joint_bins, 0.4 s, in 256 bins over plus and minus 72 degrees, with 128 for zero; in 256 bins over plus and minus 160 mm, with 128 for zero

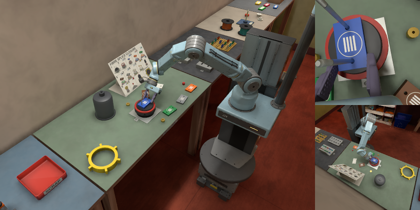R joints 44 52 -33 99 71 73 28, 411 -487 84, 69 0 -72, 0 -100 0, 49. Torso joints 517. Camera 1303 264 1040, -61 -45 -66, -60 80 0

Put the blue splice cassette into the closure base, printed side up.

128 128 128 128 128 128 128 143 128
